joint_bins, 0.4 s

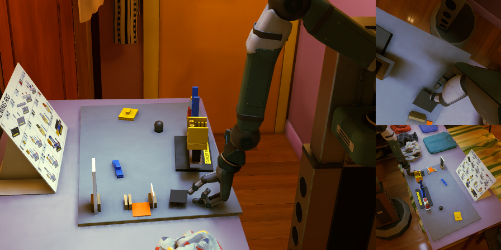R joints 97 50 125 -17 -170, -21 -465 36, -21 -84 -51, 20 47 -86, 5, tips 15 32 124, 16 61 126, 6 44 75. Torso joints 715. Base. Camera 1186 -639 885, -88 11 -46, 10 99 4

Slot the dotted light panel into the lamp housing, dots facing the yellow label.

128 132 115 137 126 14 128 128 128 128 128 128 128 128 128 128 128 128 128
